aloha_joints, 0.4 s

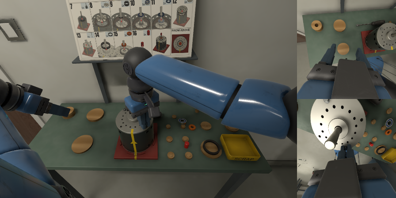R joints -47 25 69 0 -94 16, 425 157 945, 0 0 -100, 51 -86 0, 9. L joints 48 4 103 33 -93 -65, 452 444 1010, 53 -22 -82, -39 -92 0, 66. Torso joints 832. Base. Camera 105 140 1314, 77 -1 -64, -5 -100 -5
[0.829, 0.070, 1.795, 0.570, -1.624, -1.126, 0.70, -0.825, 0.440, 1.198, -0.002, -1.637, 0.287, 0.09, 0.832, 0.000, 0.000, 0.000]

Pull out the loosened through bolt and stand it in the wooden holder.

[0.830, 0.070, 1.795, 0.570, -1.624, -1.126, 0.70, -0.824, 0.439, 1.205, 0.000, -1.643, -0.522, 0.00, 0.832, 0.000, 0.000, 0.000]
